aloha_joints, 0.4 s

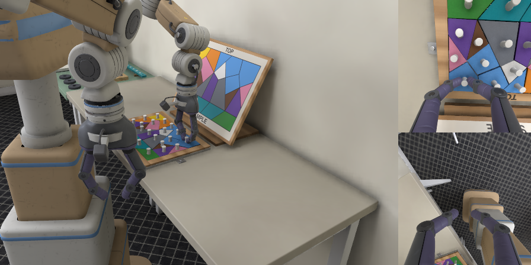R joints 96 60 -122 136 -68 -17 -19, 237 -343 155, 0 0 -100, -100 0 0, 23, tips 0 -20 146, 0 20 146. L joints 67 0 -102 58 -68 -14 92, 382 93 32, 0 0 -100, -56 83 0, 6, tips 0 11 146, 0 -11 146. Torso joints 643. Base. Camera 343 -848 528, 7 89 -45, 100 -7 2
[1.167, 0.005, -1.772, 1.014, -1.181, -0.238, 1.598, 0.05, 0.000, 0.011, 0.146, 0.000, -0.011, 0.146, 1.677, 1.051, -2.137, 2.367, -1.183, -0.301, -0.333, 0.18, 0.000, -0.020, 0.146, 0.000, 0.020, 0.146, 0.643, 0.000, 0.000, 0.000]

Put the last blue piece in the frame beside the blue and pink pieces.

[1.163, 0.004, -1.775, 1.010, -1.177, -0.239, 1.595, 0.00, 0.000, 0.008, 0.145, 0.000, -0.007, 0.145, 1.677, 1.051, -2.137, 2.367, -1.183, -0.301, -0.333, 0.18, 0.000, -0.020, 0.146, 0.000, 0.020, 0.146, 0.643, 0.000, 0.000, 0.000]
